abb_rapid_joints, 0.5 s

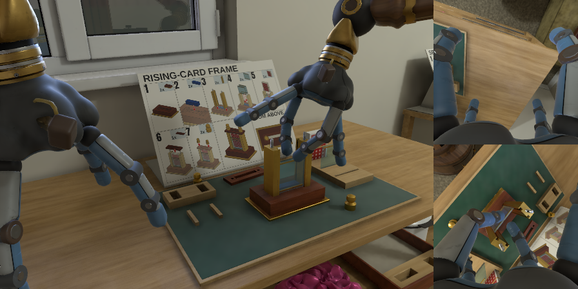R joints 76 52 -104 95 75 -68 27, 598 -282 881, 5 46 -88, 99 -11 0, 13, tips 0 -17 179, 146 0 158, 0 16 179, -142 0 161. L joints 62 36 -98 111 40 -97 13, 547 143 906, 1 -10 -100, -83 56 -7, 195, tips 0 110 179, 110 0 179, 0 -110 179, -110 0 179. Torso joints 521. Base. Camera 154 155 1127, 81 -47 -35, -52 -85 -5
T_ROB_R: MoveAbsJ [75.9,52.0,-104.1,95.1,75.2,-67.9,26.5], vmax, fine, tool0;
T_ROB_R: g_MoveTo 13.5;
T_ROB_R: Set_thumb [0.0,-16.7,179.4];
T_ROB_R: Set_index [145.6,0.1,157.9];
T_ROB_R: Set_middle [-0.1,16.4,178.8];
T_ROB_R: Set_ring [-142.1,-0.1,161.1];
T_ROB_L: MoveAbsJ [62.3,36.0,-97.8,110.8,39.8,-97.4,12.8], vmax, fine, tool0;
T_ROB_L: g_MoveTo 195.4;
T_ROB_L: Set_thumb [0.0,109.8,178.8];
T_ROB_L: Set_index [109.8,0.0,178.8];
T_ROB_L: Set_middle [0.0,-109.8,178.8];
T_ROB_L: Set_ring [-109.8,0.0,178.8];
Set_torso [521.5];
Set_base [0.0,0.0,0.0];

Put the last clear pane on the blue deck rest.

T_ROB_R: MoveAbsJ [76.5,56.8,-100.3,100.6,79.2,-72.2,29.8], vmax, fine, tool0;
T_ROB_R: g_MoveTo 13.9;
T_ROB_R: Set_thumb [0.0,-17.0,179.4];
T_ROB_R: Set_index [145.7,0.1,158.1];
T_ROB_R: Set_middle [-0.1,17.1,179.0];
T_ROB_R: Set_ring [-147.2,-0.1,157.0];
T_ROB_L: MoveAbsJ [62.2,36.0,-97.8,110.7,39.8,-97.4,12.7], vmax, fine, tool0;
